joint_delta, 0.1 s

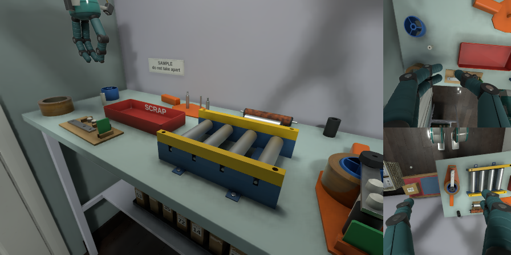R joints 132 51 -69 109 113 -98 0, 408 -33 268, 0 0 -100, 0 100 0, 126, tips 0 -75 146, 12 74 147, -12 74 147. L joints 66 116 -50 88 -67 79 -88, 424 582 157, 1 -1 -100, 9 -100 1, 22, tips 0 23 145, 12 -17 146, -12 -17 146. Torso joints 361. Base. Camera 165 56 191, 72 55 -42, 61 -79 0

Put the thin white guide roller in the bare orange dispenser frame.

R500500500499500500500500 L492455497429481500466483t500485495i500509497m500509497 B500500500
